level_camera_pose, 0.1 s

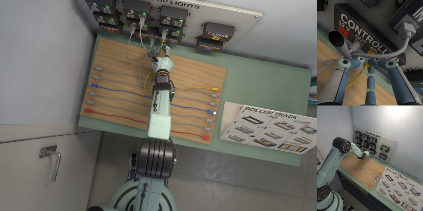R 41 1033 347, 2 44 90, 100 -6 1, 5, tips 0 -13 146, 2 2 141, -11 10 146. Base. Camera 2015, 2 100 8, 100 -2 0
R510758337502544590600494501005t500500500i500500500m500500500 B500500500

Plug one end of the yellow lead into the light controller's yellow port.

R510758337502545590600495501000t500511494i496497497m514489491
